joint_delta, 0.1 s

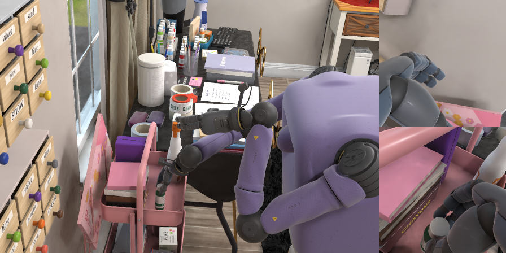R joints 61 6 -66 72 15 -102 142, 602 -83 797, 35 21 -91, 16 -97 -17, 26, tips 17 19 105, 26 60 106, 7 60 106. L joints 57 4 -30 136 5 -110 106, 500 60 1157, 54 -75 -39, -79 -61 8, 83, tips 17 11 104, 26 -92 107, 7 -92 107. Torso joints 295. Camera 479 1273 1817, 3 -87 -50, -100 -6 5

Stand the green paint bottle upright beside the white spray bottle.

R487566495577514486504485t501510498i500492498m500496499 L497501499500499502500500 T501
